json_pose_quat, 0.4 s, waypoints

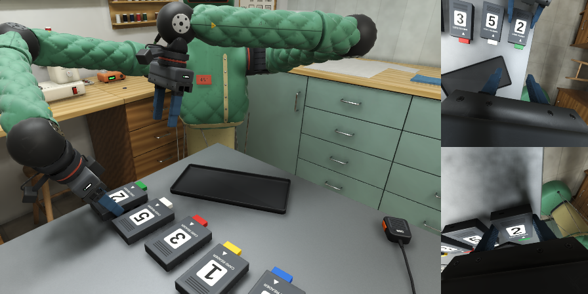R 850 -311 870, -28 38 -88, -81 -59 0, 70. L 751 -178 1025, 15 -21 -97, -81 -59 1, 52. Camera 1407 -122 1282, -88 10 -46, 12 99 -1
{"right": {"position": [0.850, -0.311, 0.870], "rotation": [0.108, -0.865, 0.438, 0.218], "gripper": 0.070}, "left": {"position": [0.751, -0.178, 1.025], "rotation": [0.061, 0.884, -0.449, 0.114], "gripper": 0.052}}

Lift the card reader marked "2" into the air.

{"right": {"position": [0.850, -0.311, 0.882], "gripper": 0.058}}
